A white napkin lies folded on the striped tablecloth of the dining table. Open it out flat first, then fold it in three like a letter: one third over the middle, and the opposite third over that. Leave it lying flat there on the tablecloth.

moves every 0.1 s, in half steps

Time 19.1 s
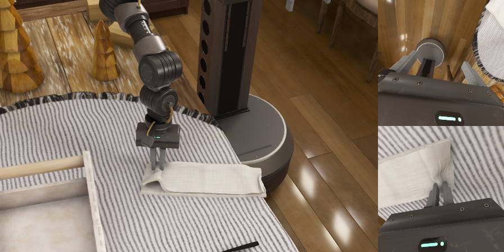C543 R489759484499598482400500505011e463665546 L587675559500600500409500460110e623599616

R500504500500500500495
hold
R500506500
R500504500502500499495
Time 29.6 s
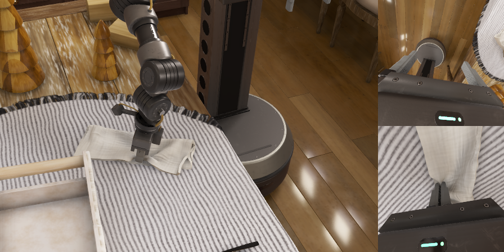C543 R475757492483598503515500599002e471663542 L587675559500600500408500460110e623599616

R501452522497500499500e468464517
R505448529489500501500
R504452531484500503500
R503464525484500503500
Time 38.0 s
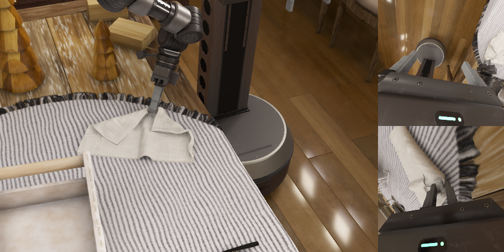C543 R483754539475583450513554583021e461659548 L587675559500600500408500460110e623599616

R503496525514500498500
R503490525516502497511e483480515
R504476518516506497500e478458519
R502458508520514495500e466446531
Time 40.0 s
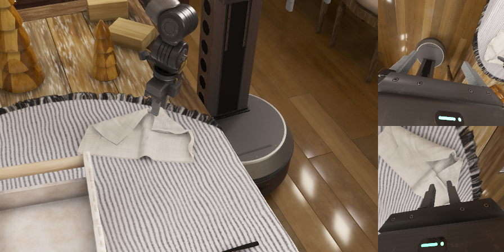C543 R487738521486599509551499586028e458643553 L587675559500600500408500460110e623599616

R491582495494458487500e463576506
R492584497496472491500e469574506
R496570500e488558499
R500546500e498534496
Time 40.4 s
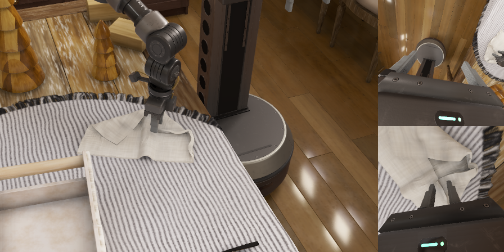C543 R486755520491600504530499595028e453657553 L586675559500600500408500460110e623599616

R503528501e499520498
Re499512498
hold
hold
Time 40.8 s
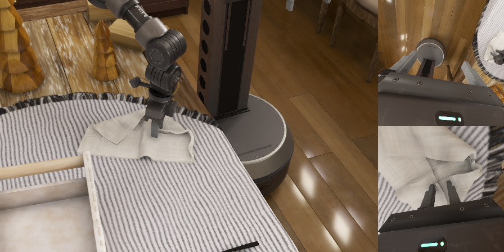C543 R486758520491600503530499595028e453659553 L587674559500600500409500460110e624597615

hold
R500500500
hold
R499500498500500500493
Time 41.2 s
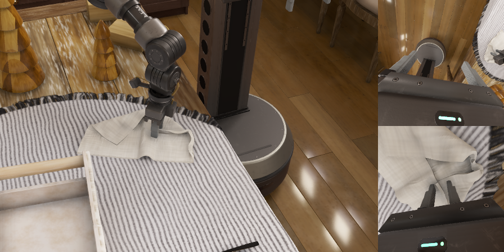C543 R486759520491600503530499595028e453660553 L587675559500600500408500460110e624598615

R498500496
R499500494500500500490
R499500494500500500492
R498500492500500500491
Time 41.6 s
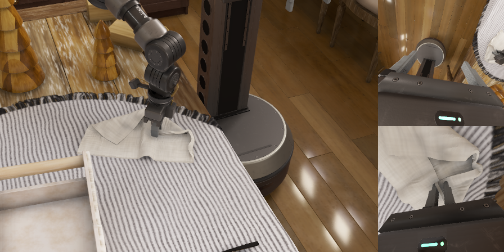C543 R486759519491600503530499595014e453660552 L587675559500600500408500460110e624598615

R497500493
R497502493500500500495
R498500492
R499500494
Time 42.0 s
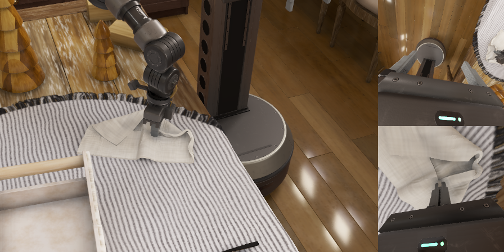C543 R485759517491600503530499595002e454660552 L587675559500600500408500460110e624598615

R498502496
hold
R500500500
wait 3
R501482502498502501500
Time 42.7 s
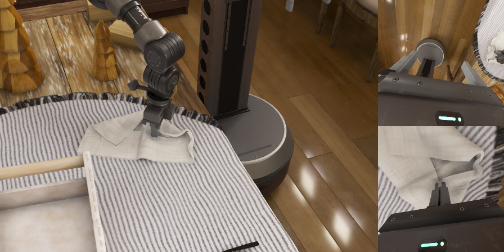C543 R485759517491600503530499595002e454660552 L587675559500600500408500460110e624598615

R504464505496506502500
R514444511493518503500
R526434523488530508500
R539440532485538509500
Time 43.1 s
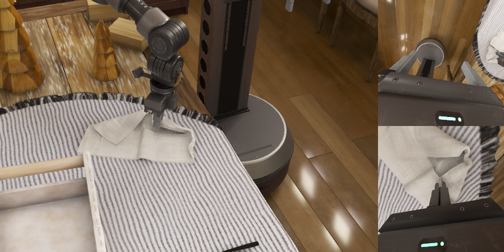C543 R487749519489599500541505591002e452656554 L587675559500600500408500460110e624598615

R550456541483544510500e524470486
R554478545482548509500e548464475
R556492549480550509500e562466467
R558510552482550509500e584476458
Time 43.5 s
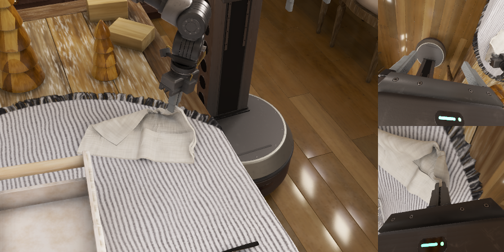C543 R497743526482598492563518575002e460649549 L587675559500600500408500460110e624598615

R557524551482546509500e600482453
R553542548485542509500e609500451
R546552540488536508500e604524458
R532550527493524503500e573532472
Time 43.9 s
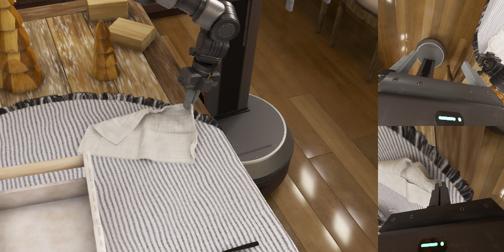C543 R509750537471595487582531548002e481649539 L587675559500600500408500460110e624598615

R518538516494514501500
R506518508
R502506504500502500500
hold
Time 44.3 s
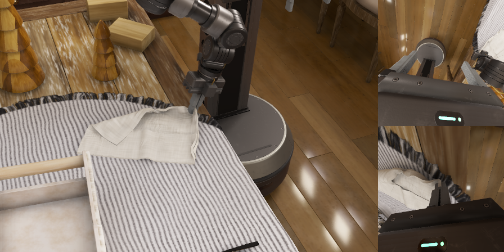C543 R511756539470594487585533542002e487653537 L587675559500600500408500460110e624598615

hold
hold
R504500500500492500500
R510502502500482500500
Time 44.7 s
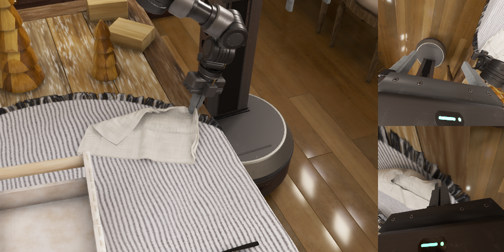C543 R512756539470594487584533543002e487653537 L587675559500600500408500460110e624598615

R518502505500468500500
R521504508500462500500
R521504508500466500500
R513502505499478498500
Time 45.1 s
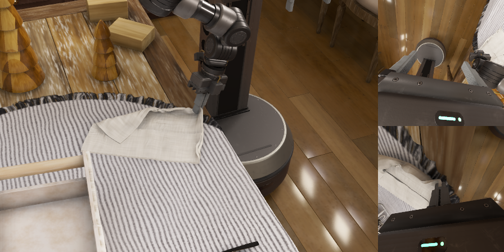C543 R516756540474594480572533561002e490654536 L587675559500600500409500460110e624598615

R507500501499488498500
hold
hold
hold
R501500502500500500511
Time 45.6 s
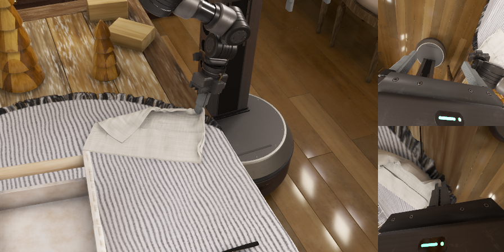C543 R516756540475595479569533565002e490654536 L587675559500600500408500460110e624598615

hold
hold
hold
R500500500500500500509
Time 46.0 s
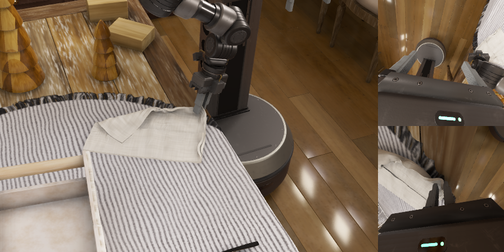C543 R516756540475595479569533565013e490654536 L587675559500600500408500460110e624598615

hold
R503500501
R511498504
R516498506
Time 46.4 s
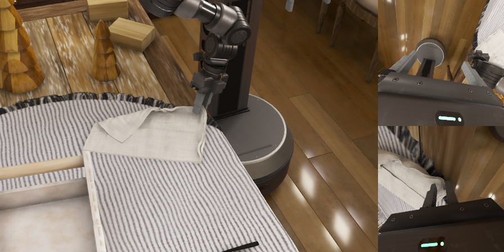C543 R517757540475595479569533565022e491654536 L587675559500600500408500460110e624598615

R519496507
R519492507501498502511
R513472505504488503500
R508454503510476502500
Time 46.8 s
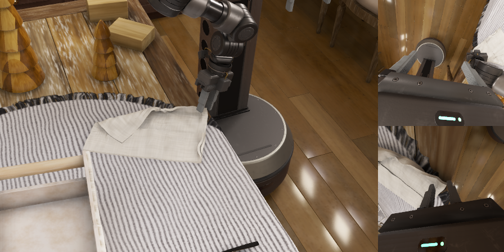C543 R521754542475595479566533567033e495653536 L587675559500600500408500460110e624598615

R500442500516460501500e464448517
R492440497519446502500
R475448485521438503500
R456460477522438505500
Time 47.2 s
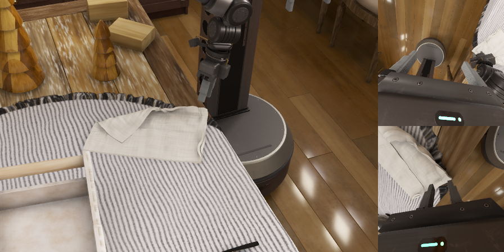C543 R519743541480597483539524589033e484643540 L587675559500600500408500460110e624598615

R430470464522442505500
R413476455520446504500
R402482451517454503500e390510554
R401488449514462502500e411510551
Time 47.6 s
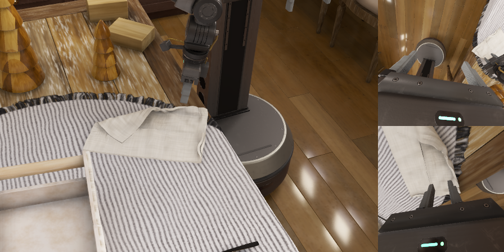C543 R503737533483598490503510599033e461644550 L587675559500600500408500460110e624598615

R400490447511468504500
R401492449508472503500
R401494449506478504500
R398496448505482502500
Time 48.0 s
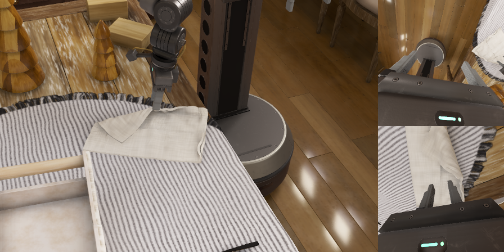C543 R482736523484599494483503599033e448648559 L587675559500600500409500460110e624598615

R398498447504484503500
R403498448504488503500e478508519
R423498459502492504500e491502509
R447498472501494502500e495500504
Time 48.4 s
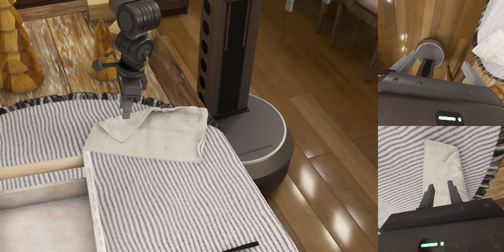C543 R463736513484599496475500597033e442650563 L587675559500600500408500460110e624598615

R474498486
hold
hold
hold
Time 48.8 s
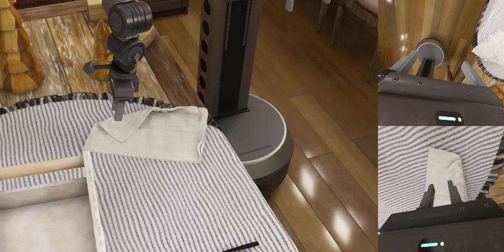C543 R459735511484599496473500596033e442650564 L587675559500600500408500460110e624598615

R502500499
R502504499
R504520498501508497500
R506540499501514493500
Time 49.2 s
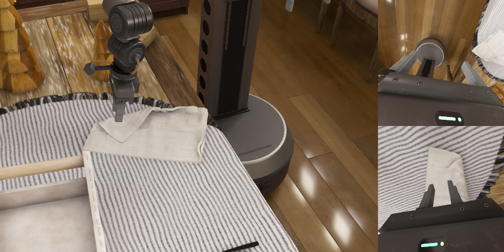C543 R460737511484599496475500597033e443651563 L587675559500600500408500460110e624598615

R508568498502518490500
R506588499502518490500e504542489
R504586500501512493500e504548489
R501568502e500542496
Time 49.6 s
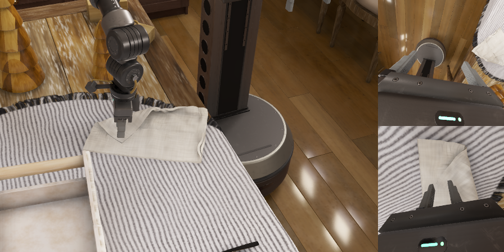C543 R461751511489599499485499599033e444658561 L587675559500600500408500460110e624598615

R500544500499500498500e504528494
R502526499e501518497
hold
R501504502
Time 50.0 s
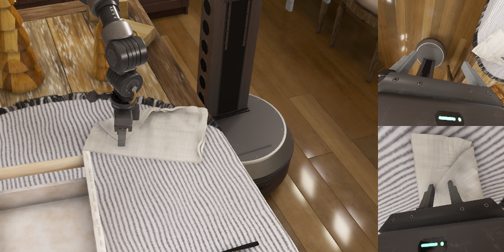C543 R461759511490600499486500599033e444662560 L587675559500600500408500460110e624598615

hold
hold
hold
R501502497500500500492
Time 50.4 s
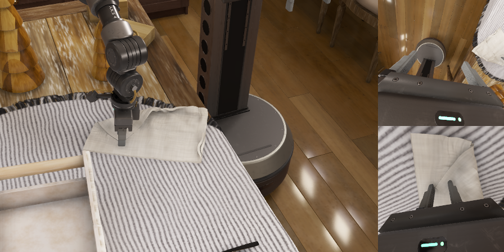C543 R461759511491600499486500599033e444662560 L587675559500600500408500460110e624598615

R501504493500500500490
R502502490500500500490
R501502488500500500490
R501502488500500500491
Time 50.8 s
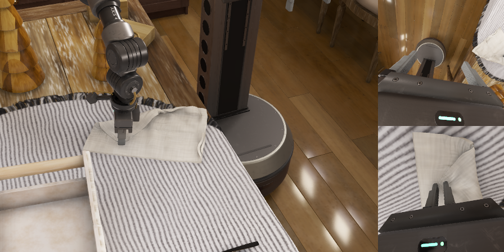C543 R461759509491600499486499599008e445662559 L587675559500600500408500460110e624598615

R501502488498500501493
R503502488
R502502490500500500495
R501502493
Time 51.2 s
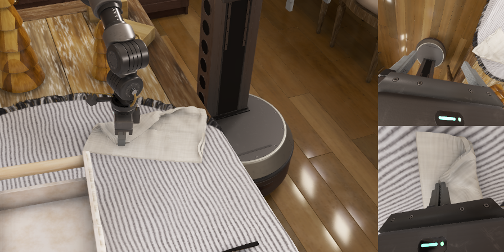C543 R462759507491600499486499599002e447662558 L587675559500600500408500460110e624598615

R500504496
R501502497
hold
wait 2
Re496508502
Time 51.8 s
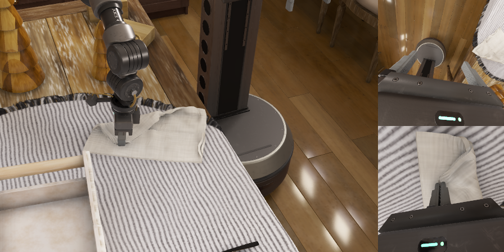C543 R462759507491600499486499599002e447662557 L587675559500600500408500460110e624598615

Re493516503
Re492520506 Le500500500
Re493520508
R500498500e494518505 Le500500500
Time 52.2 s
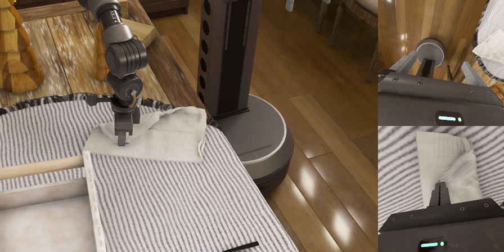C543 R462759507491600499486500599002e446665558 L587675559500600500408500460110e624598615

R498484501
R498464505497498499500
R494440516494496496500
R489424529493492494500
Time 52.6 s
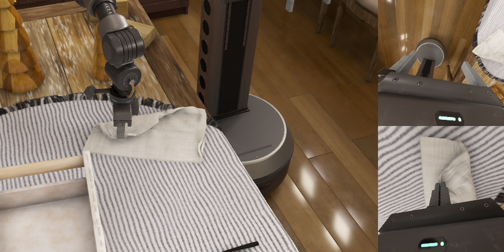C543 R461752508492600497485502599002e442665562 L587675559500600500409500460110e624598615

R482428546491490491500
R477444559489488490500
R474464572488486488500
R472478577488486488500
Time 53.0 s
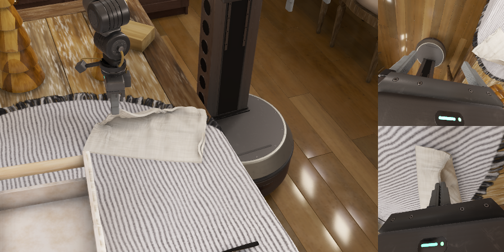C543 R456740521500599488476512596002e429665578 L587675559500600500408500460110e624598615

R470494582e444516602
R468508583496496495500e457504593 Le501498497
R469526579e466490582 Le502502499
R470540574e474484576
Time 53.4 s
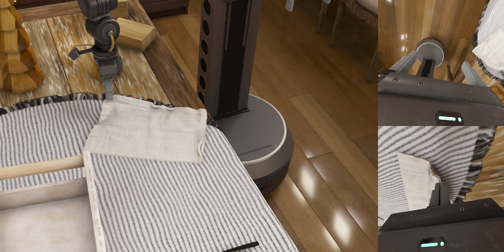C543 R450743538503599485474516595002e420666598 L587675559500600500409500460110e624598615

R475554565e485482558
R481564553
R488558535
R493542519
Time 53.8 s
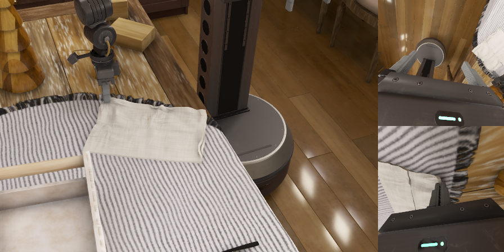C543 R447754547503599485474516595002e417664607 L587675559500600500409500460110e624598615

R497522508
hold
hold
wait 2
R502498499500500500512
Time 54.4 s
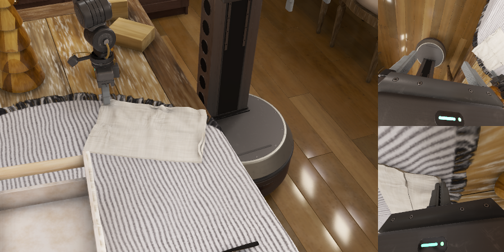C543 R446756548503599485474515595002e417664607 L587675559500600500408500460110e624598615

hold
hold
R500500500
R500500500500500500506
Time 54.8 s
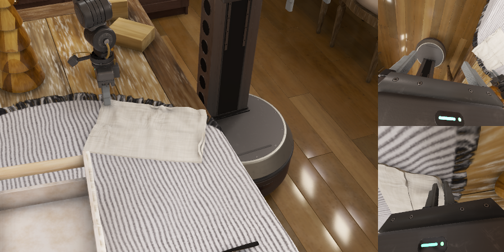C543 R447756548503599485474515595014e417664607 L587675559500600500408500460110e624598615

R499500503
hold
R498500505
R497498508
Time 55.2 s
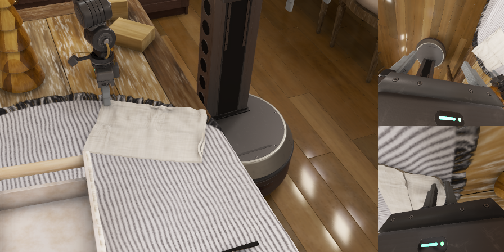C543 R446756548503599485474515595020e417664608 L587675559500600500408500460110e624598615

R496496511
R496490511500500500513
R497476508500504500500
R498458501500512500500
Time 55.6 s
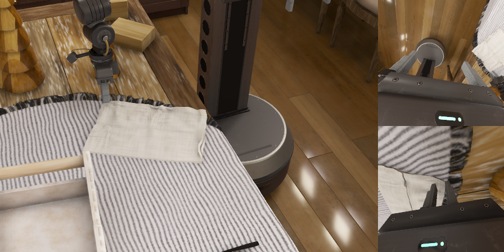C543 R446754550503599485475515596028e417663610 L587675559500600500409500460110e624598615

R502442477503524501500
R506436451504532500500e513488452
R509452425504532500500
R510472409504528500500
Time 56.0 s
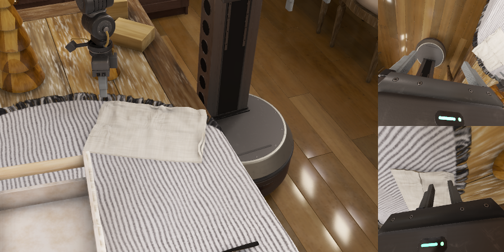C543 R446743542500599486493514599033e418661603 L587675559500600500409500460110e624598615

R511486397504522500500
R511492402503516501500
R508496432500510500500
R504498465498506501500
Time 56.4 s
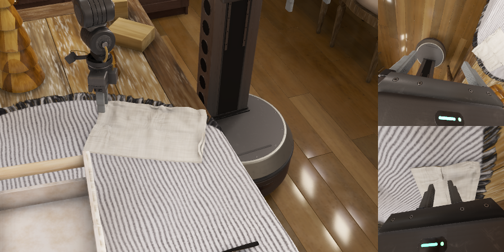C543 R448741523499599489506511599033e425665586 L587675559500600500408500460110e624598615

R500498487
R502500490500502500500
R501502488
R502502486500502500500
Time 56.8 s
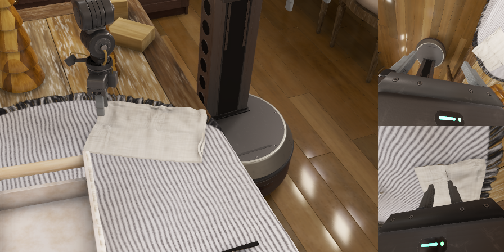C543 R448741521499599489508511599033e426666583 L587675559500600500408500460110e624598615

R501498488
hold
hold
hold
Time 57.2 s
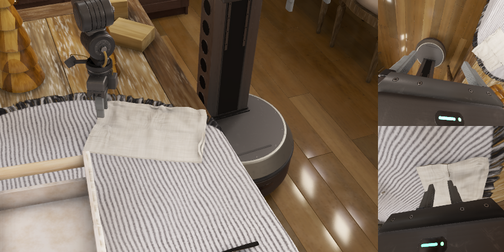C543 R448741519499599488508512599033e427666582 L587675559500600500409500460110e624598615

hold
R500506500503500501500
R499510503505500502500
R496510502505502502500e506500490
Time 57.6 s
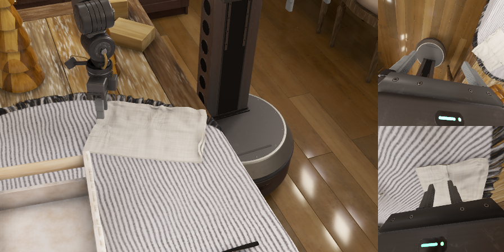C543 R448742519498600491508509599033e428667581 L587675559500600500409500460110e624598615

R492508502504502505500e506488490 Le501500497
R492508502504502505500
R492508502506500504500
R490516502507502506500
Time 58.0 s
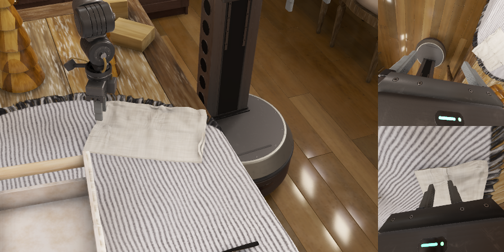C543 R446744520496600494509506599033e429665579 L587675559500600500408500460110e624598614

R486542504511502508500
R485562505513502509500e523500465 Le500502500
R490564502510502506500
R497552499
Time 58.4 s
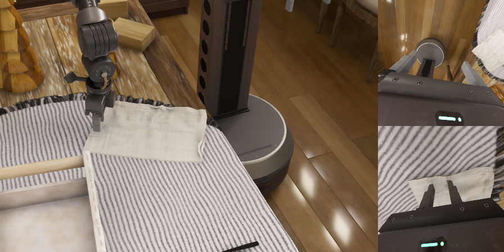C543 R444755520491600501511500599033e433666573 L587675559500600500408500460110e624598614

R501536502
R500522504
R501510502
hold
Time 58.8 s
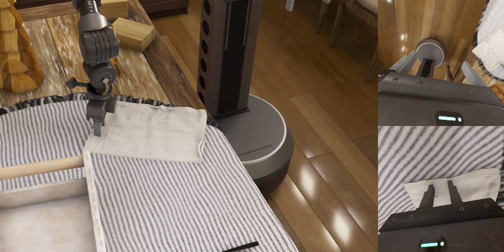C543 R444759520491600501511500599033e433667572 L587675559500600500408500460110e624598614

hold
R501502502502500499492
R500504504
R500504509500500500490
R501502511500500500490
